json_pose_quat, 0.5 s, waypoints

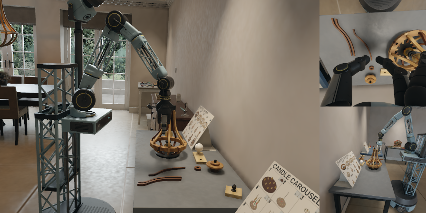R 562 -27 245, 1 1 -100, -8 100 1, 15, tips 0 -20 175, 30 125 157, 0 18 178, -30 123 158. Base. Camera 655 -1475 674, -8 98 -20, 99 10 5
{"arm": {"position": [0.562, -0.027, 0.245], "rotation": [0.006, -0.039, 0.999, 0.003], "gripper": 0.015, "thumb": [0.000, -0.020, 0.175], "index": [0.030, 0.125, 0.157], "middle": [0.000, 0.018, 0.178], "ring": [-0.030, 0.123, 0.158]}, "base": [0.000, 0.000, 0.000]}

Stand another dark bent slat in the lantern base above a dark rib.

{"arm": {"position": [0.591, -0.069, 0.058], "rotation": [0.003, -0.339, 0.941, 0.002], "ring": [-0.030, 0.125, 0.157]}}
